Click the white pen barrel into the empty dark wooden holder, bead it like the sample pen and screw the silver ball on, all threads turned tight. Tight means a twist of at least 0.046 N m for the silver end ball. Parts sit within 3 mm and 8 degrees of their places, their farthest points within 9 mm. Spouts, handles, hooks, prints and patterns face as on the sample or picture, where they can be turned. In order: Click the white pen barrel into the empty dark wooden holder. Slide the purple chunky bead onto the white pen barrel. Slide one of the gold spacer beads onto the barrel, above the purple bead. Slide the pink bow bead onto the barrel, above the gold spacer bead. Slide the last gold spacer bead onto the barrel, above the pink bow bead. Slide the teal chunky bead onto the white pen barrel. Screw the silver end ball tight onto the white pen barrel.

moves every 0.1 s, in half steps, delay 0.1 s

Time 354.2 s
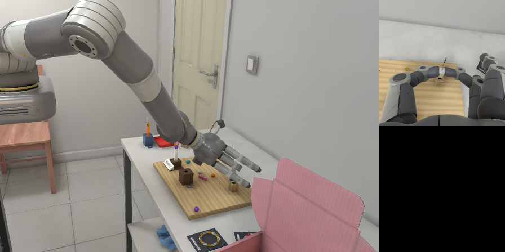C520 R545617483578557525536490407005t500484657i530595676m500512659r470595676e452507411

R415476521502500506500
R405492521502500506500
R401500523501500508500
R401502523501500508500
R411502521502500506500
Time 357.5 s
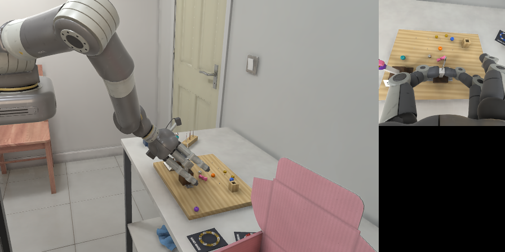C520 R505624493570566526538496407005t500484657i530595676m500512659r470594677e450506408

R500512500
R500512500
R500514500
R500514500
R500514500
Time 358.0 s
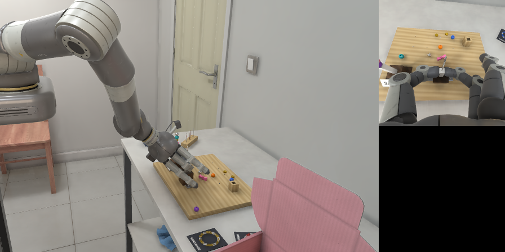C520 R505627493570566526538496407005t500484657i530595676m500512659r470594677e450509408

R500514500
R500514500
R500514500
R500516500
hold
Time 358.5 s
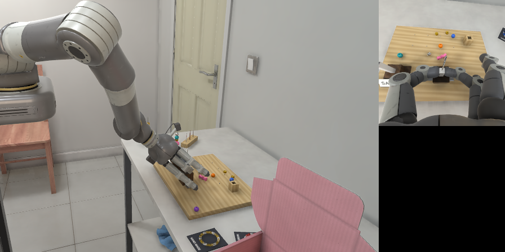C520 R505629493571566526538496408005t500484657i530595676m500513659r470594677e451510408

hold
R502502499
hold
hold
R500502500
hold
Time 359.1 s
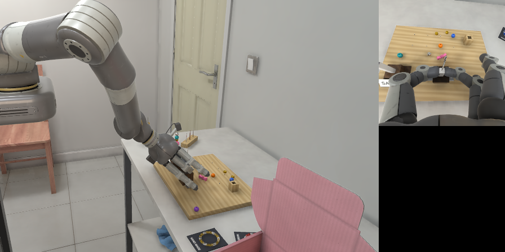C520 R505628493570566526538496407005t500484657i530595676m500512659r470594677e451510408

hold
R500500500t500508495m500485492
Rt500500499m500499500
R500498500t500498500m500501500
Rt500497500m500502500
Rt500497500m500503500
Rt500492501i500508496m500508500r500509496
Rt500493500i500516491m500509500r500517491
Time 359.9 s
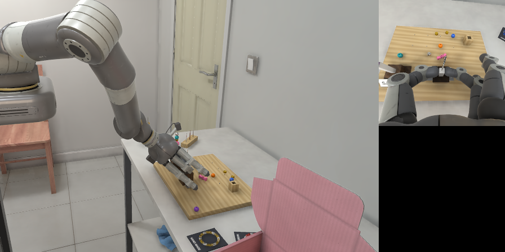C520 R505628493570566526538496407010t500481657i530595676m500515660r470594677e451510408

Rt500495500i500517491m500507500r500523486
Rt500498500i500516490m500503500r500519486
R500496500i500513490r500513490
R500484500i500511491r500509493
R500466500i500508493
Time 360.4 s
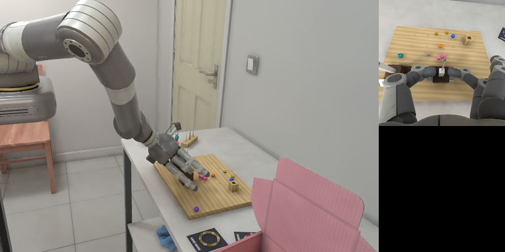C520 R505627493570566526538496407025t500475657i530617663m500523660r470620661e450508408

R500442500i500505496
R499422498i500503498r500501499
R499406494499500503500
R504406485498500505500e447386514
R508426464493498514500e436386519
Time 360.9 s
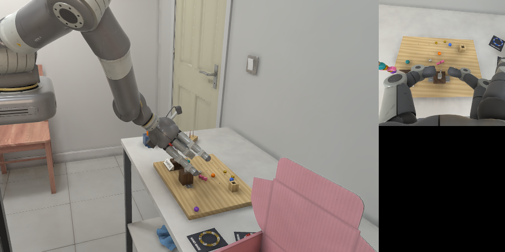C520 R505611492570567526537496407025t500475657i530625656m500523660r470624657e445490411

R510448448490498522500
R515470433490496526500
R516498421487496532500
R517518423487496530500
R516526441489498524500
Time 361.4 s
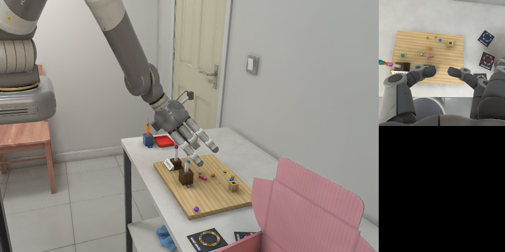C520 R508600476554582520540496409025t500475657i530625657m500523660r470625657e430462423

R511532454489498520500
R509536459489498520500
R509540461489498520500
R509542466489498520500
R507546466489498520500e546528576
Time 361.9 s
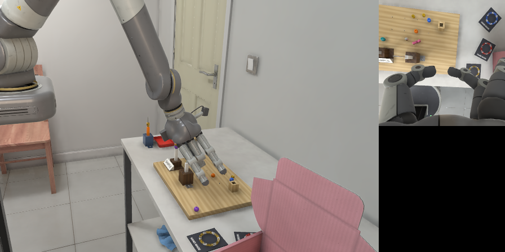C520 R511609463536592514544497410025t500475657i530625657m500523660r470625657e438459444

R508558462486498523500e555546572
R510574452482498529500
R511580456482496529500
R510578467483496527500
R504562479487498521500
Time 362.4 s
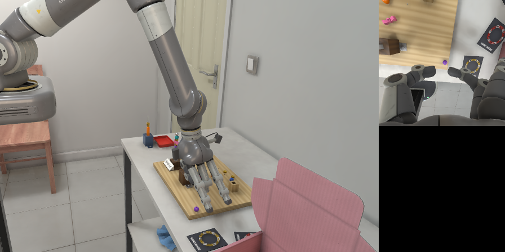C520 R513628451510599502548497412025t500475657i530625657m500523660r470625657e457478467

R501544491490500513500
R501524497
hold
hold
R498500501500498500500
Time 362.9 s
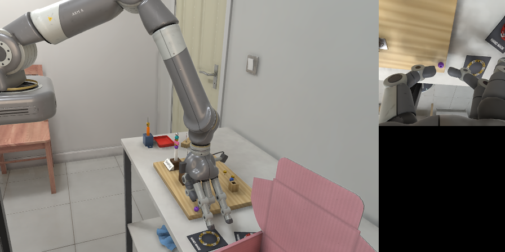C520 R513636449502600497548496412025t500475657i530625657m500523660r470625657e461485472

hold
R500500500500500500500
hold
hold
R500512500
R499524498
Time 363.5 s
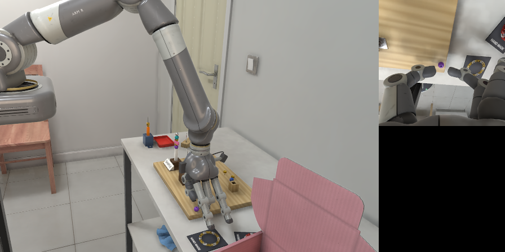C520 R513637449502600497549496413025t500475657i530625657m500523660r470625657e461485472

R499528498
R500526500
R500516500
hold
hold
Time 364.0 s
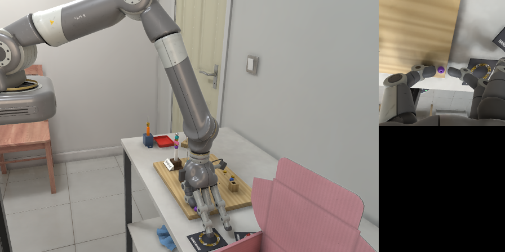C520 R513643449502600497549496413025t500475657i530625657m500523660r470625657e463490471

hold
Rt500505500m500495500
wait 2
Rt500503500m500495500
Rt500503500m500495500
hold
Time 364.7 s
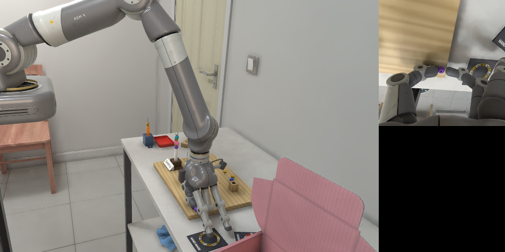C520 R513643449502600497549496413014t500480658i530625657m500517660r470625657e463490471

Rt500503500m500495500
Rt500499499m500499499
Rt500501499i500497503m500496498r500495504
R500500500i500493506m500496497r500493506
R500494500t500503499i500491507m500495498r500493506
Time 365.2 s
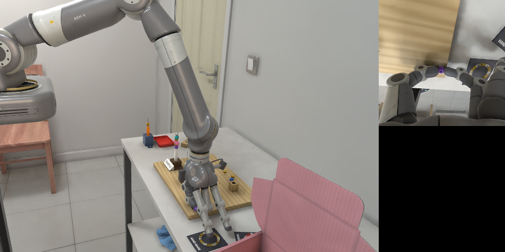C520 R513643449502600497549496413010t500480658i530623659m500514659r470621660e463490471

R500482500i500492506r500492506
R499464507500498500500i500492506r500492506
R498446516t500503499i500492505r500492506
R495430528500498500500i500492505r500492505
R490422542500496500500t500504498i500492505r500492505
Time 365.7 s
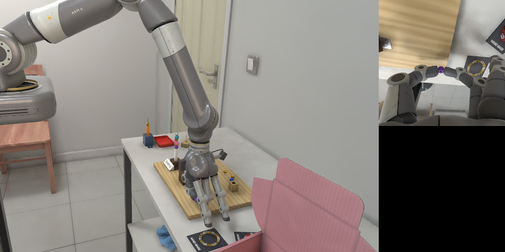C520 R513631452502600497550496413009t500481658i530609669m500513660r470610668e458481474

R487418551i500492505
R489418555501496502500i500493504r500494503
R487424560501494502500
R485430565
R484442574499496503500t500503499r500498501
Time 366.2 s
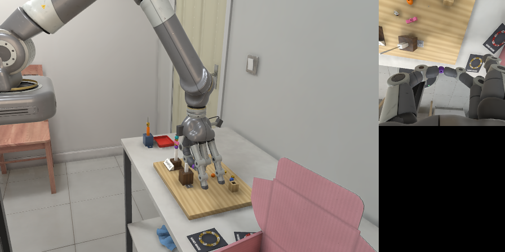C520 R509610468503600497553496415009t500482657i530601673m500514660r470601673e445465484

R483460586499496503500
R483478586498496501500
R484492579500496500500
R485500561
R491504541
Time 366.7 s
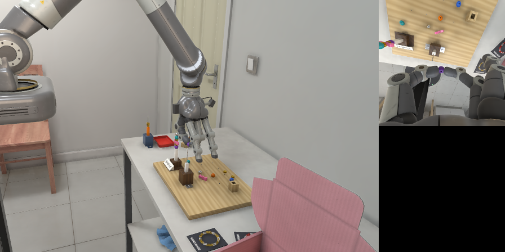C520 R505604488503600497556496417009t500482658i530601674m500514660r470600673e437461494

R497504523
hold
hold
hold
hold
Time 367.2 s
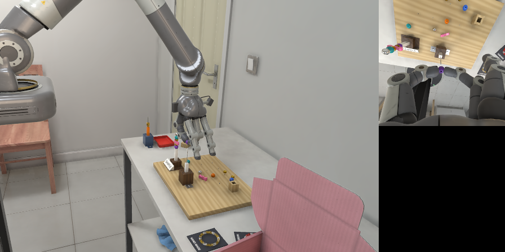C520 R504604492502600497556496417009t500482658i530601674m500514660r470600673e436461497

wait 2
R500502500
R500506500
R501510502
R501512502
R500512500
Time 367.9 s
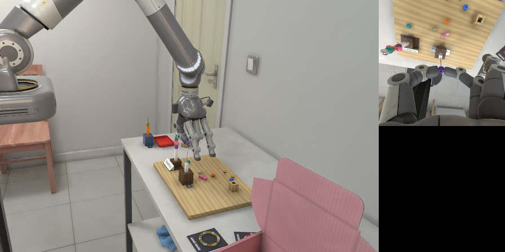C520 R504605492502600497556496417009t500482658i530601674m500514660r470600673e437462497

R500510500
R500510500
R500512500
hold
R500502500
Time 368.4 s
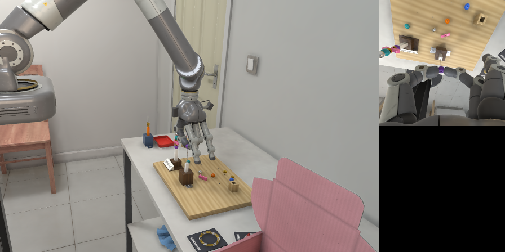C520 R504609492502600497556496417009t500482658i530601674m500514660r470600673e439464497

hold
hold
R500512500
R500522500
R500530500
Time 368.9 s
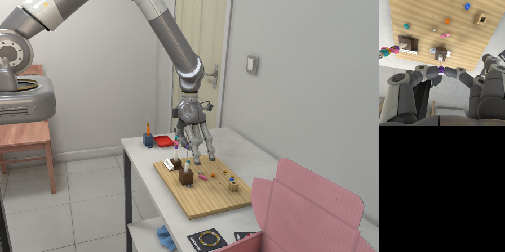C520 R504611492502600497556496417009t500482658i530601674m500514660r470600673e440466498

R500534500
R497538499
R500536500
R500532500
R500526500
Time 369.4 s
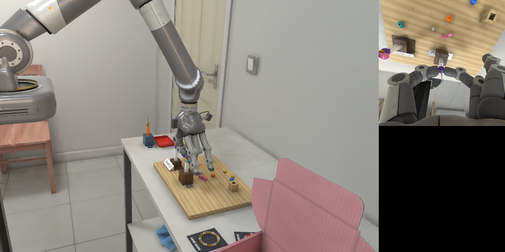C520 R504619492502600497556496417009t500482658i530601674m500514660r470600673e444470498

hold
R500504500
hold
hold
R500498500t500502499m500496499
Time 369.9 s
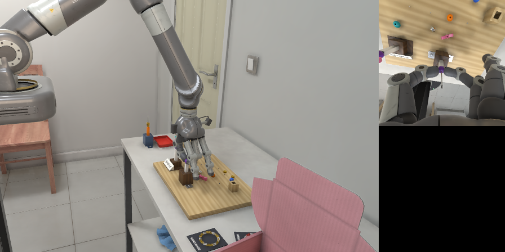C520 R504623492502600497556496417009t500482658i530601674m500514660r470600673e446473498

Rt500501500m500499500
R500496500t500499500m500501500
Rt500498500m500502500
Rt500496499m500503499
Rt500495500m500504499
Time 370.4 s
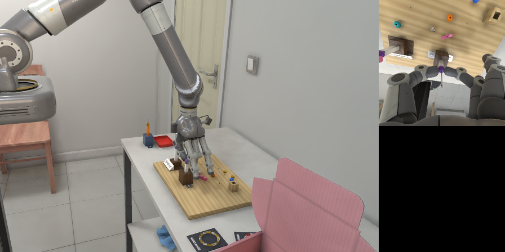C520 R504622492502600497556496417011t500481658i530601674m500515661r470600673e446472498

Rt500496500i500512493m500505500r500512493
Rt500498500i500516490r500518489
R503498501500498500500t500501500i500516489m500502500r500518488
R511498506500496500500i500514490r500513490
R523498514500494500500i500510492r500508493
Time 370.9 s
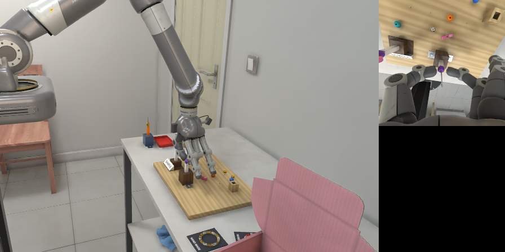C520 R504622492502600497557496418020t500477657i530616664m500520660r470617663e446472498

R546498526500486500500
R567500539500476500500i500502498r500503497
R581508546500470500500i500504496
R587518550500466500500r500501499
R589530549500466500500
